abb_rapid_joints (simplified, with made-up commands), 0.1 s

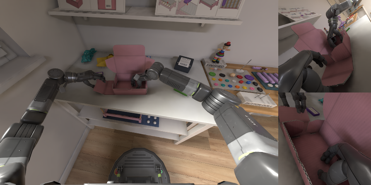R joints 72 22 -73 84 62 -56 28, 561 25 17, -12 19 -98, 82 57 1, 23, tips 17 30 123, 24 70 126, 7 67 122, -10 41 65, -21 39 58. L joints 45 43 -22 69 112 -74 -74, 564 268 46, 18 -49 -85, -29 80 -53, 61, tips 15 -8 124, 24 -84 125, 6 -84 126, -10 -40 66, -21 -39 60. Torso joints 216. Base. Head 0 46. Camera 129 2 514, 61 0 -79, 0 -100 0
T_ROB_R: MoveAbsJ [72.2,22.1,-72.6,83.9,61.8,-55.6,28.1], v10, fine, tool0;
T_ROB_R: g_MoveTo 23.3;
T_ROB_R: Set_thumb [16.7,30.0,123.2];
T_ROB_R: Set_index [23.8,69.7,125.6];
T_ROB_R: Set_middle [6.8,67.0,122.5];
T_ROB_R: Set_ring [-9.8,40.6,65.2];
T_ROB_R: Set_little [-21.0,39.5,58.4];
T_ROB_L: MoveAbsJ [45.2,42.9,-22.4,68.8,112.4,-73.8,-74.4], v10, fine, tool0;
T_ROB_L: g_MoveTo 60.7;
T_ROB_L: Set_thumb [14.5,-8.4,124.4];
T_ROB_L: Set_index [24.0,-84.0,125.4];
T_ROB_L: Set_middle [6.4,-84.1,125.8];
T_ROB_L: Set_ring [-9.6,-40.3,65.9];
T_ROB_L: Set_little [-21.2,-38.9,59.5];
Set_torso [215.6];
Set_base [0.0,0.0,0.0];
Set_head [0.0,45.7];

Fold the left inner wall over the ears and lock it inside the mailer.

T_ROB_R: MoveAbsJ [71.1,22.1,-73.3,83.2,61.7,-55.3,27.7], v150, fine, tool0;
T_ROB_R: g_MoveTo 29.9;
T_ROB_R: Set_thumb [15.5,24.9,123.8];
T_ROB_R: Set_index [24.1,69.0,125.7];
T_ROB_R: Set_middle [6.7,69.7,125.2];
T_ROB_R: Set_ring [-9.8,40.7,65.4];
T_ROB_R: Set_little [-21.1,39.4,57.7];
T_ROB_L: MoveAbsJ [47.4,43.7,-24.7,72.3,109.5,-72.8,-69.1], v150, fine, tool0;
T_ROB_L: g_MoveTo 59.5;
T_ROB_L: Set_thumb [15.1,-9.3,124.5];
T_ROB_L: Set_index [24.0,-84.3,125.4];
T_ROB_L: Set_middle [6.4,-84.3,125.8];
T_ROB_L: Set_ring [-9.7,-40.5,66.3];
T_ROB_L: Set_little [-21.0,-38.9,59.6];
Set_base [0.0,-0.1,0.0];
